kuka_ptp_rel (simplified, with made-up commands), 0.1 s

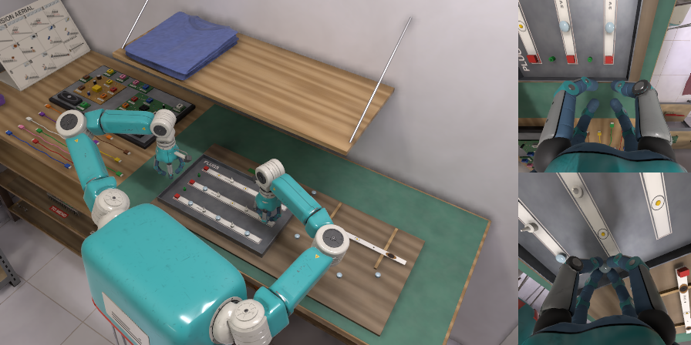R joints 95 26 -65 88 -88 99 -33, 448 -10 881, 0 0 -100, 41 -91 0, 12, tips 0 -12 122, 13 0 122, 0 13 122, -12 0 122. L joints 82 95 -53 130 -66 96 -68, 335 337 946, 0 0 -100, -59 -81 0, 29, tips 0 21 123, 21 0 123, 0 -21 123, -21 0 123. Torso joints 303. Base. Camera -349 -623 2116, 54 45 -71, 66 -75 3

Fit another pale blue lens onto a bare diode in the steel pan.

R: PTP_REL {A1 0.33, A2 -0.75, A3 -0.08, A4 -0.90, A5 -0.04, A6 -0.04, A7 -0.08}
R: GRIP(0.0)
L: GRIP(29.3)
